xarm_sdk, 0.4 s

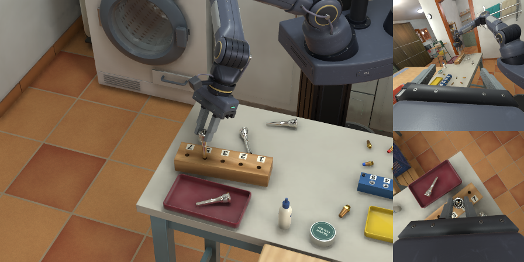R 361 -674 128, 15 -40 -90, -94 -35 0, 26. L 468 92 286, -18 -98 -7, -89 20 -40, 110. Camera 1511 -1075 1252, -70 23 -68, 34 94 -3
right.set_servo_cartesian([361.4, -674.3, 128.4, 179.9, -25.2, -69.3])
right.set_gripper_position(201)
left.set_servo_cartesian([468.4, 92.0, 286.1, -99.9, -65.7, 178.4])
left.set_gripper_position(850)

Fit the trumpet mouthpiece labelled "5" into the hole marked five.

right.set_servo_cartesian([361.3, -673.9, 118.4, 180.0, -25.2, -69.3])
right.set_gripper_position(0)
left.set_servo_cartesian([468.4, 91.9, 286.1, -99.8, -65.7, 178.3])
